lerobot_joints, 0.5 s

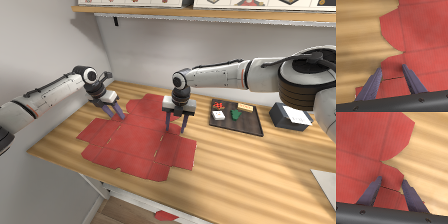R joints 100 3 -125 59 121 -64 54, 566 -32 15, 1 8 -100, -15 -99 -8, 58. L joints 74 32 -70 56 75 -78 4, 652 265 18, 20 -14 -97, -29 -95 7, 58. Torso joints 395. Base. Head 0 42. Camera 153 0 491, 74 0 -67, 0 -100 0
{"right_j1.pos": 99.7, "right_j2.pos": 3.5, "right_j3.pos": -124.9, "right_j4.pos": 58.8, "right_j5.pos": 120.9, "right_j6.pos": -63.6, "right_j7.pos": 53.8, "right_grip.pos": 46, "left_j1.pos": 73.6, "left_j2.pos": 32.0, "left_j3.pos": -69.9, "left_j4.pos": 55.6, "left_j5.pos": 75.5, "left_j6.pos": -77.6, "left_j7.pos": 4.1, "left_grip.pos": 46, "t1.pos": 395.3, "forward.pos": 0.0, "left.pos": 0.0, "turn_left.pos": 0.0, "pan.pos": 0.0, "tilt.pos": 42.0}

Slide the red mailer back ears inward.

{"right_j1.pos": 98.9, "right_j2.pos": 9.6, "right_j3.pos": -123.3, "right_j4.pos": 60.3, "right_j5.pos": 119.2, "right_j6.pos": -64.6, "right_j7.pos": 41.2, "right_grip.pos": 45, "left_j1.pos": 74.5, "left_j2.pos": 29.4, "left_j3.pos": -72.6, "left_j4.pos": 60.0, "left_j5.pos": 76.2, "left_j6.pos": -84.4, "left_j7.pos": 20.2, "left_grip.pos": 45, "t1.pos": 396.2, "forward.pos": 0.0, "left.pos": -0.1, "turn_left.pos": 0.0, "pan.pos": 0.2, "tilt.pos": 41.9}
